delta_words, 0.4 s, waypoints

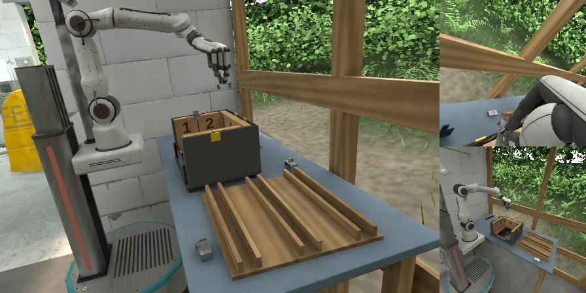R 3 102 1213, 12 99 -7, 84 -14 -53, 0, tips 21 56 175, 24 74 178, 9 64 89, -14 61 80, -31 59 72. Base. Camera 475, -4 32 95, 99 11 0

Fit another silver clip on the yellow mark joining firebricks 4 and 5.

R right 15 down 6 near 65 ccw 17 tipright 2t505530487i505469484m500500500r500500500l501500500 B500500500
